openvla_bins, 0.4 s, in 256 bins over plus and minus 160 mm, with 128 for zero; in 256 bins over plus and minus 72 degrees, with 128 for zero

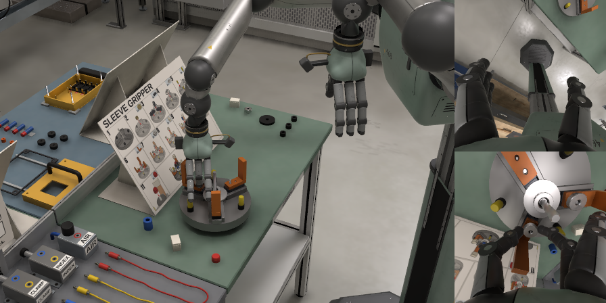R -76 72 1633, 1 83 55, 7 55 -83, 22, tips 0 -20 145, 23 97 134, 0 20 146, -23 98 133. L 238 -90 1280, 1 81 59, -14 -58 80, 126, tips 0 76 145, 23 -74 147, 0 -74 147, -23 -74 147. Base. Camera 1119, -1 -81 -59

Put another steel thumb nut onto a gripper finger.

128 129 128 128 176 161 9 128 138 124 128 121 134 128 112 122 128 121 133 128 128 128 128 128 128 255 128 128 128 128 128 128 128 128 128 128 128 128 128 128 128
